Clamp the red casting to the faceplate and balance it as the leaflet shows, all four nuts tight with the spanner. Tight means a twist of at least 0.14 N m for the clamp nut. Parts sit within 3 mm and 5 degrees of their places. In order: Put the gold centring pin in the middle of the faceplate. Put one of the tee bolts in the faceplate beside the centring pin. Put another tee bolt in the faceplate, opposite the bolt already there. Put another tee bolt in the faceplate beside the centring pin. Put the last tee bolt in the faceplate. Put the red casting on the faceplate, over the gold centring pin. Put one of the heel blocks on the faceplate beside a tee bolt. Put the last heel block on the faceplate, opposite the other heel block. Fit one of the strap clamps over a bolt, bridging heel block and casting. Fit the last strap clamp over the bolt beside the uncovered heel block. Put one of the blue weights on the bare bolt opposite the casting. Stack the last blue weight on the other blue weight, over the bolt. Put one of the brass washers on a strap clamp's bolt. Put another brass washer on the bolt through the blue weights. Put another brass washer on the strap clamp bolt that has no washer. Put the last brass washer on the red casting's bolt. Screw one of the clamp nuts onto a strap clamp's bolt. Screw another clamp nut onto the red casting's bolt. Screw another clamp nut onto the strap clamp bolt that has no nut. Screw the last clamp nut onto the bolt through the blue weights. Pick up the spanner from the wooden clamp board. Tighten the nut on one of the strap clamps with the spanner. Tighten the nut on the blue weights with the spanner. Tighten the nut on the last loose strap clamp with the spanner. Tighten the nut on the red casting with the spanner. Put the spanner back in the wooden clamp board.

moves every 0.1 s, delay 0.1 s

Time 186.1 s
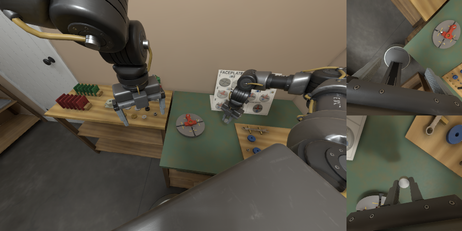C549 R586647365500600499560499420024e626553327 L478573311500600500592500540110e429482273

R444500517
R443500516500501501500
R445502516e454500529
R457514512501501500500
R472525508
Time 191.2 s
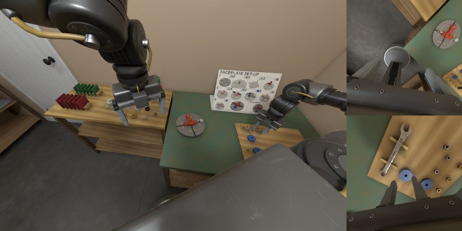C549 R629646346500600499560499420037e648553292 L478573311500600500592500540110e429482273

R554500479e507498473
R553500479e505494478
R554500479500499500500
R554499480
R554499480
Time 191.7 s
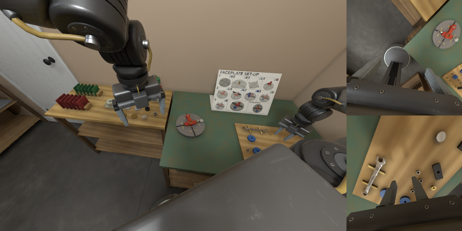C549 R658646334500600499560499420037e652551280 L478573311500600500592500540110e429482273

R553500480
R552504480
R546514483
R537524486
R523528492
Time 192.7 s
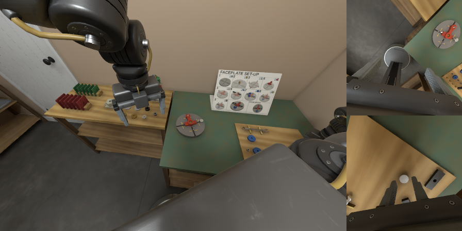C549 R690657322500600499560500420037e650554287 L478573311500600500592500540110e428482273

hold
R499507500501499500500
R499514500
R499517500
R500514500
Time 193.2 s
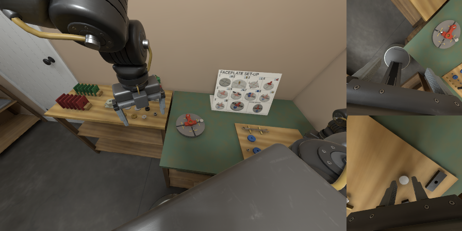C549 R690659322500600500561500421037e650555287 L478573311500600500592500540110e429482273

R500508500
hold
hold
hold
R500499499500500499463
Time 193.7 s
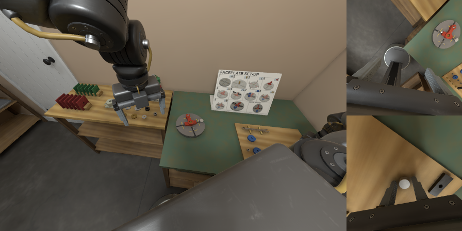C549 R690664322500600500561500421037e649556290 L478573311500600500592500540110e429482273

hold
R500500500
hold
hold
hold
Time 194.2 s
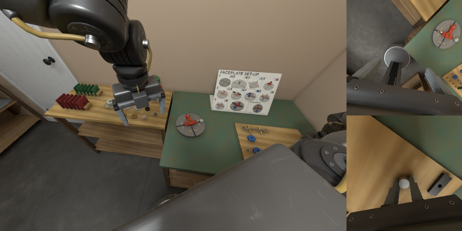C549 R691664322501600500561500421024e649556289 L478573311500600500592500540110e429482273

R500497500
R499493500500500501500
R498484500
R496475501
R491469502
R484468503
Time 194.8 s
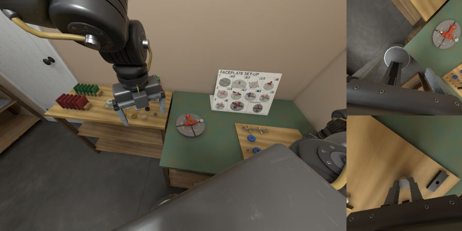C549 R690658323500600500561500421024e650554286 L478573311500600500592500540110e428482273

R472472506
R462479509
R451488512
R445495513
R441498515
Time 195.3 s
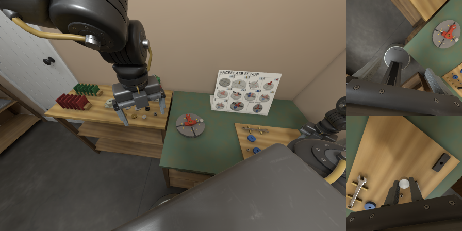C549 R675647326500600500561500421024e652548277 L478573311500600500592500540110e429482273

R441499514
R441500514500501500500
R441500514
R441500514
R441500514
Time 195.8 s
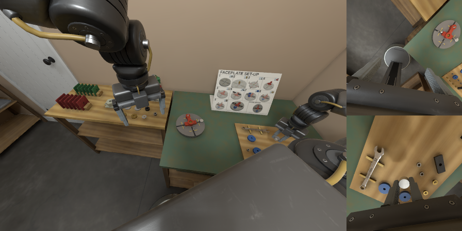C549 R646646333501600500560500420024e652549279 L478573311500600500592500540110e429482273

R442500514
R442500514
R441500514
R441499514
R442499514
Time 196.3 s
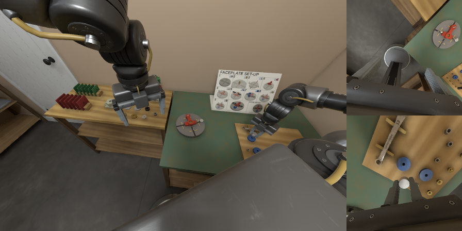C549 R617646340501600500560500420024e647551295 L478573311500600500592500540110e429482273

R442500514
R442500514e473506547
R442500513e468504547
R442498514e465501546
R442499514
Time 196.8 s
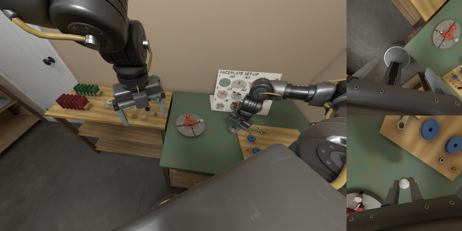C549 R591647347500600500560500420024e635555317 L478573311500600500592500540110e429482273

R442499514
R442500514500501501500e453500541
R441500514e448494540
R442499514e446494536
R442499514e445497532
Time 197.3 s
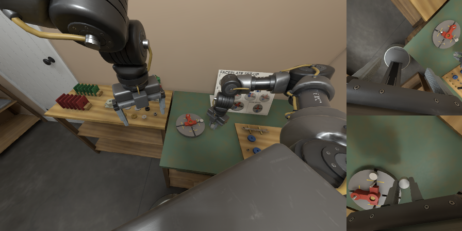C549 R559647354500600500560500420024e613555338 L478573311500600500592500540110e429482273

R442500514e445500527
R441500514e441494525
R442499513e442491520
R442499514
R445501513500500500500
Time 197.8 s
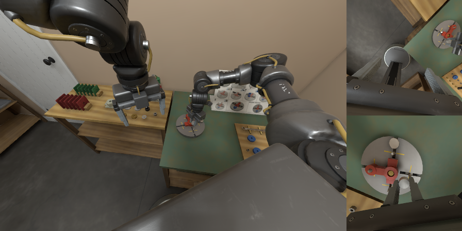C549 R533647361500600500559500420024e584553352 L478573311500600500592500540110e429483273

R455513510
R470527507
R486531503
R496525501
R501514500
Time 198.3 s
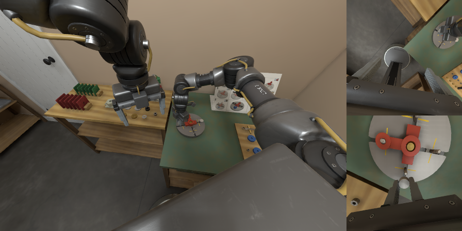C549 R512655366500600499560499420024e564558355 L478573311500600500592500540110e429482273

hold
hold
hold
hold
hold
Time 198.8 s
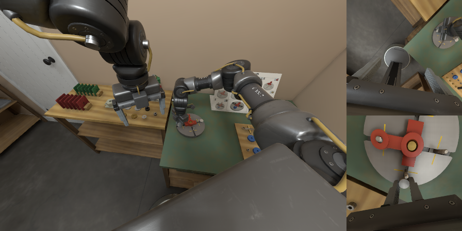C549 R511658366500600500560500420024e564561355 L478573311500600500592500540110e429482273

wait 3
R500500500
R500503500
R500505500
R500505499
R500503500
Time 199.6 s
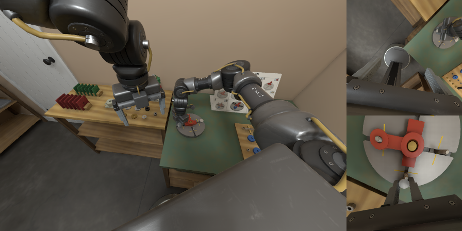C549 R511659366500600500560500420024e564561355 L478573311500600500592500540110e429482273

R500502500
R500501500500500500513
hold
hold
hold
hold
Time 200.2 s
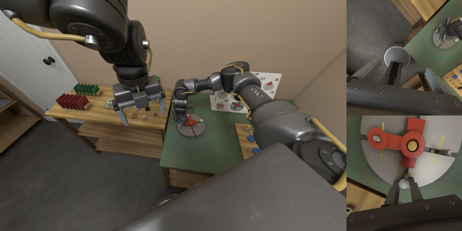C549 R512661366500600500560500420024e564562355 L478573311500600500592500540110e429482273

hold
hold
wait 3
R500492500
R500484500
R500477500
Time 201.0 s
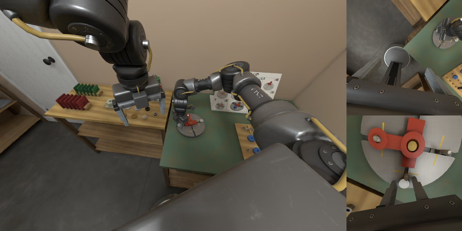C549 R512660366500600500560500420037e564562355 L478573311500600500592500540110e429482273

R502474498
R508472497e510478501
R517474494e519481500
R533483488500499500500e535487497
R547494482500498500497
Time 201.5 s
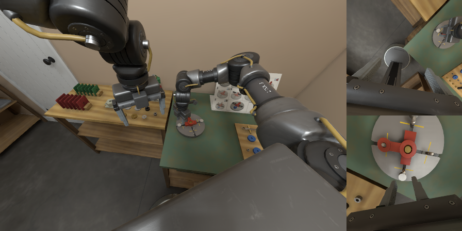C549 R513648365500600500560500420037e569553355 L478573311500600500592500540110e429482273

R556499479
R557500479500498500500
R557500479
R555500479499498499500
R555500479499498499500
